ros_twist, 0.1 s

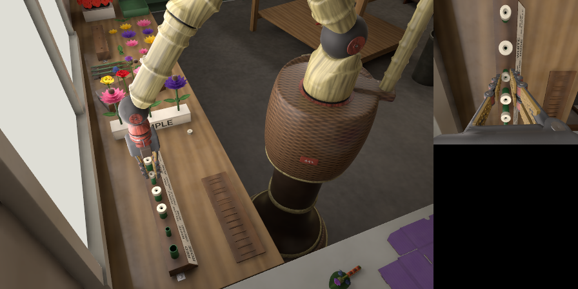R 402 -510 959, -1 1 -100, -65 76 1, 21. Base. Camera 936 -107 1772, -65 -21 -73, -30 95 0

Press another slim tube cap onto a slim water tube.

twist: {linear: {x: -0.004, y: 0.001, z: -0.029}, angular: {x: 0.00, y: 0.00, z: 0.00}}
gripper: {position: 0.011}
cmd_vel: {linear: {x: 0.000, y: 0.000}, angular: {z: 0.00}}
